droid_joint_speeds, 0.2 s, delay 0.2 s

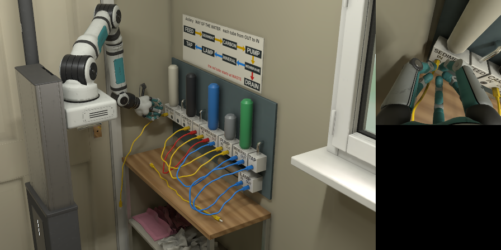R joints -45 59 113 40 -56 118, 572 327 1031, 87 12 -48, -14 -86 -48, 19, tips 0 -19 145, 17 -6 145, 9 13 144, -9 15 146, -23 -3 147. Torso joints 935. Base. Camera -578 -1834 1956, 48 79 -38, 85 -52 -1

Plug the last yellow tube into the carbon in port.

[0.10, -0.89, 0.66, 0.10, 0.74, -1.38, 0.75, 0.000, 0.000, 0.000, 0.005, -0.001, 0.000, 0.003, 0.006, 0.003, 0.000, 0.000, 0.000, 0.000, 0.000, 0.000, -0.001, 0.000, 0.000, 0.00]
